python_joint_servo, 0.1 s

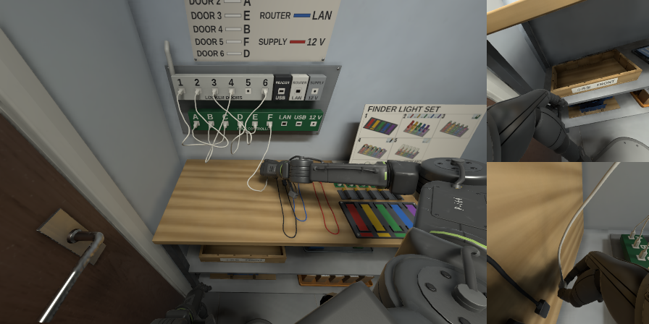R joints 76 77 -98 116 25 -32 8, 540 -333 851, 57 -42 -71, 59 81 0, 1, tips 13 30 104, 13 50 105, 6 37 55, -8 34 49, -18 33 44. L joints -29 4 -26 126 0 -68 23, 265 16 661, -23 -32 -92, -97 13 20, 81, tips 13 10 103, 18 -89 104, 3 -90 105, -11 -90 102, -24 -88 86. Torso joints 646. Base. Head -24 40. Camera 130 -36 1326, 70 -31 -64, -41 -91 0
right.servo_j([1.334, 1.346, -1.712, 2.032, 0.428, -0.564, 0.134])
right.gripper.move(0.001)
right.move_thumb(0.013, 0.030, 0.104)
right.move_index(0.013, 0.050, 0.105)
right.move_middle(0.006, 0.037, 0.055)
right.move_ring(-0.008, 0.034, 0.049)
right.move_little(-0.018, 0.033, 0.044)
left.servo_j([-0.504, 0.064, -0.451, 2.202, 0.001, -1.194, 0.400])
left.gripper.move(0.081)
left.move_thumb(0.013, 0.010, 0.103)
left.move_index(0.018, -0.089, 0.104)
left.move_middle(0.003, -0.090, 0.105)
left.move_ring(-0.011, -0.090, 0.102)
left.move_little(-0.024, -0.088, 0.086)
torso.move(0.646)
base.move(0.000, 0.000, 0.000)
head.move(-0.420, 0.699)

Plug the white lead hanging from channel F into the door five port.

right.servo_j([1.484, 1.483, -1.778, 1.970, 1.005, -0.383, -0.506])
right.gripper.move(0.000)
right.move_thumb(0.014, 0.040, 0.101)
right.move_index(0.014, 0.042, 0.102)
right.move_middle(0.006, 0.037, 0.054)
right.move_ring(-0.008, 0.035, 0.048)
right.move_little(-0.017, 0.033, 0.044)
left.servo_j([-0.504, 0.063, -0.451, 2.202, -0.001, -1.194, 0.400])
head.move(-0.419, 0.699)
